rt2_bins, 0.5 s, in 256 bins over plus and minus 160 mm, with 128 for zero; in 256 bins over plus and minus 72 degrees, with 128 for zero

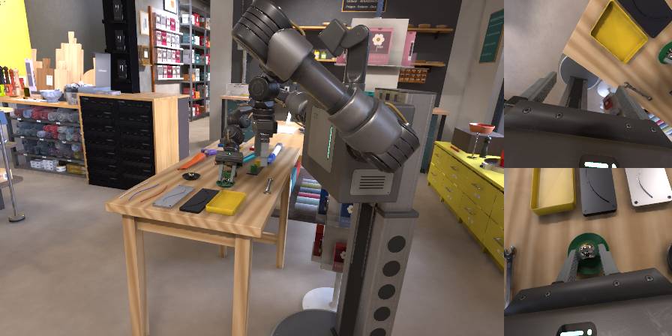R 403 -299 873, 19 63 -75, 96 -28 0, 38. L 316 -21 1047, 0 0 -100, 0 -100 0, 110. Base. Camera 485 915 1304, -15 -94 -30, -99 14 5

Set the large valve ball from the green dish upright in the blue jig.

0 128 128 129 128 128 128 255 128 128 128 128 128 128 0 128 128 128
